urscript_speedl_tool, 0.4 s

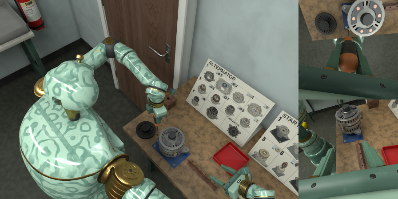R 260 1060 412, -58 48 66, 75 1 66, 60. L 7 999 651, 0 100 0, 37 0 -93, 29. Base. Camera 1283, -2 80 60, 100 3 0

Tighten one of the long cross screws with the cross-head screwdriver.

speedl(in_tool([0.000, 0.000, 0.000, 0.00, 0.00, 0.00]), a=5) # right
rq_move(116) # right
speedl(in_tool([0.001, 0.002, 0.001, -0.02, 0.00, -2.11]), a=5) # left
rq_move(255) # left
set_base([0.000, 0.000, 0.000])
